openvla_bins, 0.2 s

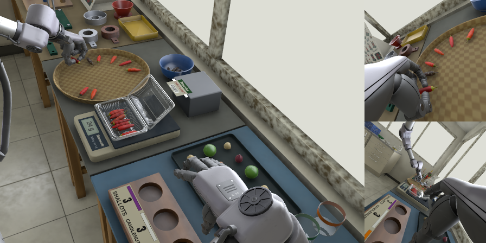R 23 147 668, -29 35 89, -37 -90 23, 96, tips 15 -12 123, 26 105 124, 5 106 125, -16 106 122, -40 102 103. L -366 -204 1222, -7 75 65, -42 57 -70, 1, tips 15 -34 108, 22 -55 109, 5 -44 71, -11 -40 63, -27 -37 57. Base. Camera 1432, 6 -76 -65

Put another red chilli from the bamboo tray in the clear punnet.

128 128 128 128 128 128 255 128 128 128 128 128 128 128 128 128 128 128 128 128 128 128 128 126 127 128 128 128 0 128 128 128 128 128 128 128 128 127 128 128 127 128 128 127 128 128 128
